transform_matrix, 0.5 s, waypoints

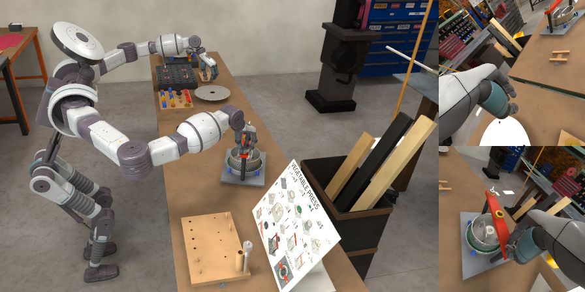R 792 -449 186, 0 0 -100, 93 37 0, 10, tips 22 42 153, 29 70 154, 5 73 155. L 883 415 193, 0 1 -100, -71 71 0, 16, tips 21 -40 153, 30 -76 155, 6 -76 155. Base. Camera 208 -1744 1107, 28 79 -54, 95 -32 3
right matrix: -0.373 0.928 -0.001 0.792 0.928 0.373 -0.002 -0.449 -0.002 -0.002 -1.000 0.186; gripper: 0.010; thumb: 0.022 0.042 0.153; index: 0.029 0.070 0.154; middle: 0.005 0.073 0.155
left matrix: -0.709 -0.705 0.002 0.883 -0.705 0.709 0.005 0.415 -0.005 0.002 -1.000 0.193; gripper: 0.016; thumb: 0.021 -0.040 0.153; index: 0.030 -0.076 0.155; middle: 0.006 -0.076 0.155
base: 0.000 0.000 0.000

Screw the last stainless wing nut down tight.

right matrix: 0.165 0.986 -0.003 0.793 0.986 -0.165 0.001 -0.449 0.001 -0.003 -1.000 0.186; gripper: 0.000; thumb: 0.024 0.065 0.145; index: 0.029 0.056 0.149; middle: 0.006 0.064 0.151
left matrix: -0.709 -0.705 0.003 0.883 -0.705 0.709 0.005 0.415 -0.005 0.002 -1.000 0.193; middle: 0.006 -0.077 0.154
